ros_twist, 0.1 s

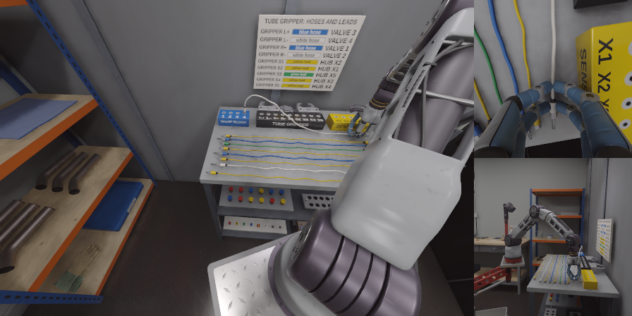R 684 -544 26, 7 -1 -100, 88 -48 6, 0, tips 18 -8 147, 18 7 147, -18 11 146, -18 -11 145. Camera 287 166 500, 64 -20 -74, -30 -95 0

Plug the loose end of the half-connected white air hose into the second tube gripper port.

twist: {linear: {x: 0.056, y: 0.113, z: 0.138}, angular: {x: -0.36, y: -0.35, z: -0.44}}
gripper: {position: 0.000}
thumb: {thumb_x: 0.000, thumb_y: 0.000, thumb_z: 0.000}
index: {index_x: 0.000, index_y: 0.000, index_z: 0.000}
middle: {middle_x: 0.000, middle_y: 0.000, middle_z: 0.000}
ring: {ring_x: 0.000, ring_y: 0.000, ring_z: 0.000}
